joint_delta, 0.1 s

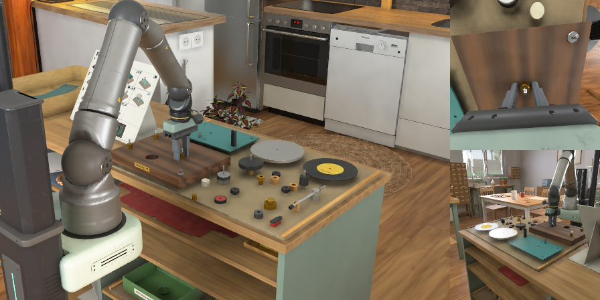R joints -23 34 -4 106 3 41 107, 515 166 61, 0 0 -100, -100 0 0, 30. Torso joints 507. Base. Camera -681 -1052 784, 70 60 -38, 66 -75 1

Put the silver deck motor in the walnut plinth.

R502487498500499514497500 B500500500
